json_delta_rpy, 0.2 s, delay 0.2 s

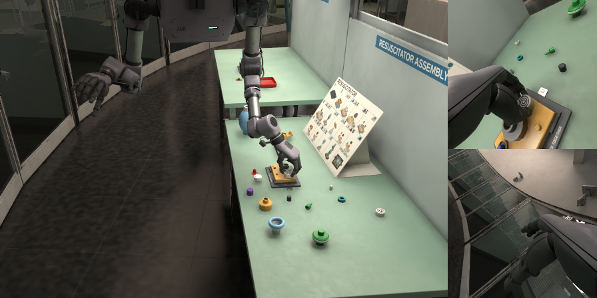R 450 -343 473, 69 -31 -65, 71 12 69, 96, tips 15 -12 123, 26 105 124, 5 106 125, -16 106 122, -40 102 103. L 209 353 54, 0 0 -100, -49 -87 0, 23, tips 15 -26 124, 22 -65 125, 5 -64 125, -12 -43 55, -28 -40 51. Base. Camera 1662 25 916, -89 4 -45, 5 100 -2

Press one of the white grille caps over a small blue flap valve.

{"left": {"position": {"x": 0.3, "y": -0.6, "z": -4.1}, "grip": 0.09}}
